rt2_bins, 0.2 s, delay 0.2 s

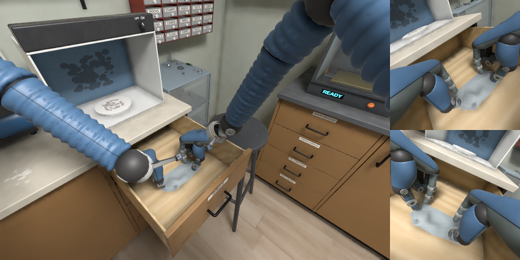R 628 11 685, -13 12 -98, 71 70 -1, 15, tips 26 46 198, 29 104 199, 11 70 118, -19 65 104. L 531 140 696, 2 -19 -98, -90 -44 7, 6, tips 26 -52 198, 29 -98 202, 11 -70 116, -18 -65 103. Camera 105 0 1324, 77 -2 -64, -2 -100 0

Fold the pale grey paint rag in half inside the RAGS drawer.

0 128 128 128 128 128 128 229 128 128 128 128 128 128 128 128 128 128 128 128 119 117 131 126 132 138 211 128 128 128 128 129 128 128 128 128 128 128 128
